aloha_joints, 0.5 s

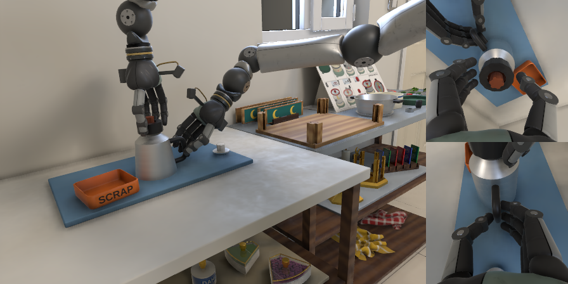R joints 64 8 -59 49 -62 6 120, 663 113 54, 6 76 -64, 100 -7 0, 11, tips 0 -15 145, 23 13 147, 0 14 147, -23 13 147. L joints 110 16 -129 63 -69 31 92, 670 202 137, 0 0 -100, -72 70 0, 73, tips 0 46 145, 23 -44 146, 0 -45 147, -23 -44 147. Torso joints 674. Base. Camera 26 503 293, 76 -57 -29, -62 -78 -8
[1.914, 0.275, -2.245, 1.093, -1.199, 0.549, 1.608, 0.58, 0.000, 0.046, 0.145, 0.023, -0.044, 0.146, 0.000, -0.045, 0.147, -0.023, -0.044, 0.147, 1.115, 0.132, -1.034, 0.847, -1.091, 0.096, 2.087, 0.09, 0.000, -0.015, 0.145, 0.023, 0.013, 0.147, 0.000, 0.014, 0.147, -0.023, 0.013, 0.147, 0.674, 0.000, 0.000, 0.000]

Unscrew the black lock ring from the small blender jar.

[1.926, 0.269, -2.270, 1.103, -1.176, 0.564, 0.599, 0.58, 0.000, 0.046, 0.145, 0.023, -0.044, 0.146, 0.000, -0.045, 0.147, -0.023, -0.044, 0.147, 1.115, 0.132, -1.034, 0.847, -1.091, 0.096, 2.087, 0.08, 0.000, -0.014, 0.145, 0.023, 0.012, 0.146, 0.000, 0.013, 0.147, -0.023, 0.012, 0.146, 0.674, 0.000, 0.000, 0.000]
